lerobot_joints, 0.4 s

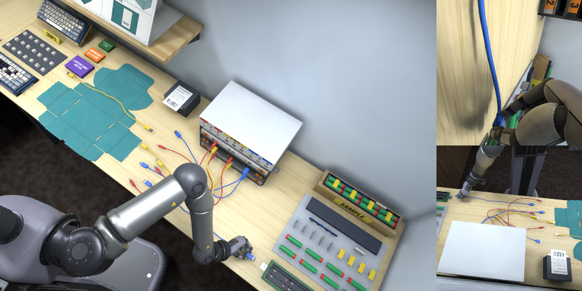R joints 97 27 -32 113 5 65 -25, 260 -534 29, -17 -72 -67, 97 -23 0, 3, tips 12 28 104, 13 51 106, 5 37 55, -8 34 49. Torso joints 834. Base. Camera 81 -431 1130, 44 12 -89, 36 -93 5
{"j1.pos": 96.7, "j2.pos": 27.4, "j3.pos": -32.2, "j4.pos": 113.2, "j5.pos": 4.7, "j6.pos": 65.5, "j7.pos": -25.0, "grip.pos": 4, "thumb_x.pos": 12.1, "thumb_y.pos": 27.9, "thumb_z.pos": 104.4, "index_x.pos": 13.2, "index_y.pos": 51.0, "index_z.pos": 105.7, "middle_x.pos": 5.3, "middle_y.pos": 36.5, "middle_z.pos": 55.2, "ring_x.pos": -8.2, "ring_y.pos": 33.8, "ring_z.pos": 49.4, "t1.pos": 833.8, "forward.pos": 0.0, "left.pos": 0.0, "turn_left.pos": 0.0}

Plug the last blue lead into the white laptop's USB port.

{"j1.pos": 103.1, "j2.pos": 21.5, "j3.pos": -39.2, "j4.pos": 120.9, "j5.pos": -8.9, "j6.pos": 72.9, "j7.pos": -24.4, "grip.pos": 0, "thumb_x.pos": 14.0, "thumb_y.pos": 37.4, "thumb_z.pos": 101.2, "index_x.pos": 14.6, "index_y.pos": 38.9, "index_z.pos": 101.7, "middle_x.pos": 5.3, "middle_y.pos": 37.5, "middle_z.pos": 52.7, "ring_x.pos": -8.2, "ring_y.pos": 34.8, "ring_z.pos": 48.1, "t1.pos": 833.8, "forward.pos": 0.1, "left.pos": 0.0, "turn_left.pos": 0.0}
